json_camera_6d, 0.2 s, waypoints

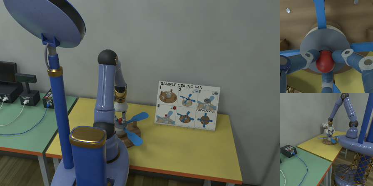R -123 173 1728, -4 84 54, 100 3 2, 23, tips 0 -21 147, 15 10 146, -17 12 147. Base. Camera 1210, 4 -84 -54
{"arm": {"position": [-0.123, 0.173, 1.728], "rotation": [0.003, -0.542, 0.840, 0.999, 0.034, 0.019], "gripper": 0.023, "thumb": [0.000, -0.021, 0.147], "index": [0.015, 0.010, 0.146], "middle": [-0.017, 0.012, 0.147]}, "base": [0.000, 0.000, 0.000]}

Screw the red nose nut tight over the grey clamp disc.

{"arm": {"position": [-0.124, 0.173, 1.727], "rotation": [0.483, -0.459, 0.746, 0.875, 0.290, -0.387], "gripper": 0.009, "thumb": [0.000, -0.006, 0.140], "index": [-0.001, 0.001, 0.137], "middle": [0.000, -0.006, 0.136]}, "base": [0.000, 0.000, 0.000]}
